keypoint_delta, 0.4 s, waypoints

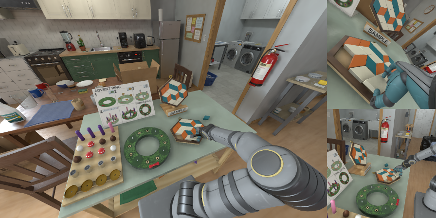R 223 604 449, -4 100 1, 15 -1 99, 21, tips 13 16 91, 14 62 92, 6 37 54. Base. Camera 1449, 0 63 78, 100 0 0

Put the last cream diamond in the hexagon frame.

R502510504502500515498500485t500503499i501495499m500500501 B500500500
